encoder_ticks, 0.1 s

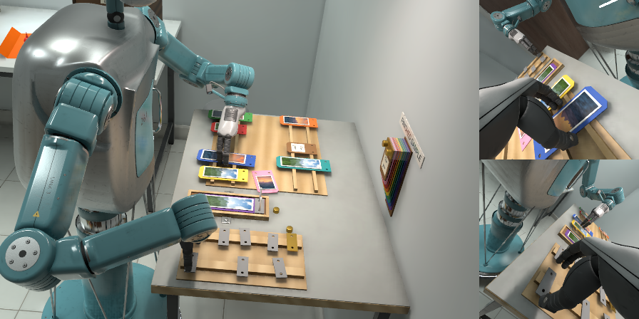R joints -8 57 19 125 99 -91 -64, 302 -321 43, 0 2 -100, -1 100 2, 65, tips 15 6 124, 21 87 125, 4 87 125. L joints 39 40 -43 127 74 -82 -30, 342 96 26, 0 0 -100, 7 100 0, 59, tips 15 -10 125, 21 -84 126, 4 -84 125. Torso joints 271. Base. Camera 390 -1080 808, 0 83 -56, 100 5 7
1957,2698,2266,3467,3173,1007,1316,65,15,6,124,21,87,125,4,87,125,2497,2498,1559,3495,2888,1119,1708,59,15,-10,125,21,-84,126,4,-84,125,271,0,0,2048

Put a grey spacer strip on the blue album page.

1957,2698,2266,3467,3173,1007,1315,65,15,7,124,21,88,126,4,87,125,2497,2498,1560,3495,2888,1119,1708,65,15,-6,124,21,-87,125,4,-86,125,271,0,0,2048
